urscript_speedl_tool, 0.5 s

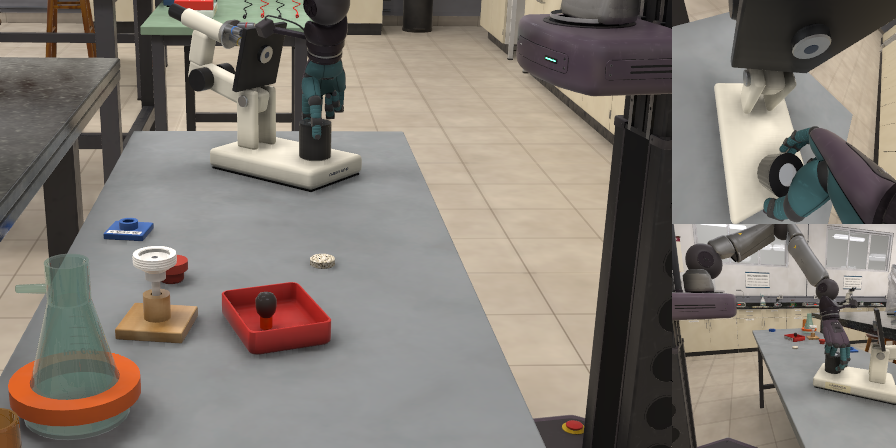R -30 447 1780, 3 95 -31, -9 31 95, 67, tips 15 6 125, 24 87 126, 7 87 126, -10 42 58, -22 41 53. Camera 529, 0 33 95, 100 -1 0

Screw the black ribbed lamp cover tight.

speedl(in_tool([0.003, -0.003, 0.001, 0.00, -0.66, -2.05]), a=5)
rq_move(75)
set_thumb([0.000, 0.004, 0.000])
set_index([0.000, -0.003, 0.000])
set_middle([-0.002, -0.003, 0.000])
set_ring([0.000, -0.001, 0.009])
set_little([0.000, -0.002, 0.008])
